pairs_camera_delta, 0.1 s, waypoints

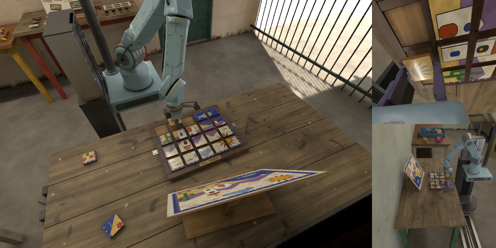R -42 -2 809, 3 67 74, 38 68 -63, 51. Base. Camera 656, -4 -66 -75

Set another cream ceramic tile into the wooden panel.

position x=+1 y=+11 z=+12 rotation rx=-3.5 ry=-0.5 rz=+0.6 grip=-5 | base forward=+1 left=+0 turn_left=+0.0
